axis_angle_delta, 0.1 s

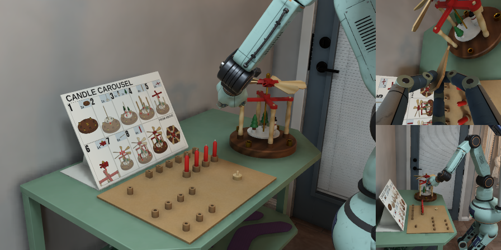R 478 -83 1050, 49 -69 -53, -44 33 -84, 1, tips 0 -10 146, 7 5 145, -6 4 145. Base. Camera -200 1002 1436, 58 -74 -35, -79 -62 2

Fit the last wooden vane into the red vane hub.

position: -2.8 -5.3 1.5; rotation: -0.93 0.16 0.32 15.9; gripper: 0.0; thumb: 0.0 1.1 -0.6; index: -0.6 -0.8 -0.5; middle: 0.8 -1.0 -0.7
